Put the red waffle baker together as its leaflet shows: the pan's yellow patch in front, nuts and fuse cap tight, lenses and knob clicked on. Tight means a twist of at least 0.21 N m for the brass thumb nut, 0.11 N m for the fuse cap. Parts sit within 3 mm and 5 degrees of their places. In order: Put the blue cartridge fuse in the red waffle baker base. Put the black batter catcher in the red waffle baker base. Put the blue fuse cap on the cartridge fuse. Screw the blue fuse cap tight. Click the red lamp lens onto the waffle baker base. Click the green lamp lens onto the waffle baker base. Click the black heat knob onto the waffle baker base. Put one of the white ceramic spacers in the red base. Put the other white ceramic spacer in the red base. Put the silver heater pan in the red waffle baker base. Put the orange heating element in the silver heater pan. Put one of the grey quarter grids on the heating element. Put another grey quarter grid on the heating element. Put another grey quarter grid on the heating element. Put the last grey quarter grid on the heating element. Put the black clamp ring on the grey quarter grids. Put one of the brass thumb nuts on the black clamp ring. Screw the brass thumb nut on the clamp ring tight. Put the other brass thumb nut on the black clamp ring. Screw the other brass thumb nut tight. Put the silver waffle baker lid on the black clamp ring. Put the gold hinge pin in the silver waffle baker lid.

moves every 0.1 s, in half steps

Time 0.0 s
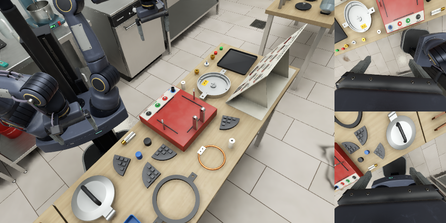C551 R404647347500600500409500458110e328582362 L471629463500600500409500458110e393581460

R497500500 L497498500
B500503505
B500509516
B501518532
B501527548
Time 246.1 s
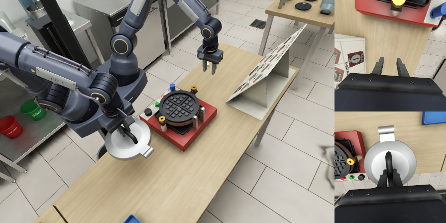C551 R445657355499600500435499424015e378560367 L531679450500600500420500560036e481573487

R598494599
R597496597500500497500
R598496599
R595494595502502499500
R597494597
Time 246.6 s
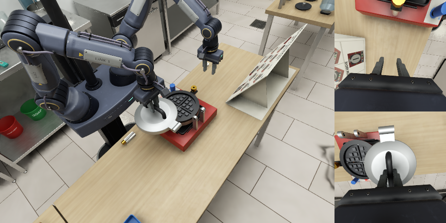C551 R471657381499600500434500425015e401564376 L531679450500600500420500560036e481573487

R594496594
R586498587
R571502571499502498500
R542512541
R516520518500500497500
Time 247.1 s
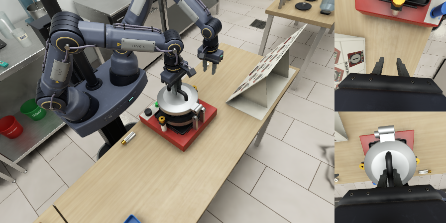C551 R491658400499600500433499426015e419574387 L531679450500600500420500560036e481573487

R501514502
hold
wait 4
R496494498
hold
hold
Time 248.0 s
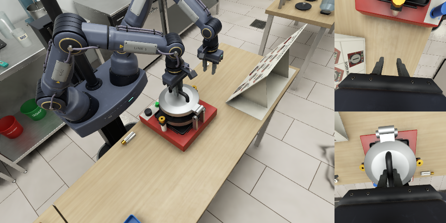C551 R492662401500600500433500425015e420575387 L531679450500600500420500560036e481573487

R496492498
hold
hold
R496498501
R494500502
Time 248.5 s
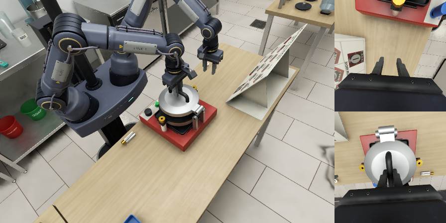C551 R492662401500600500433500425015e420575387 L531679450500600500420500560036e481573487

R494502502
R496502501
R497504500
R496504498
R497504500
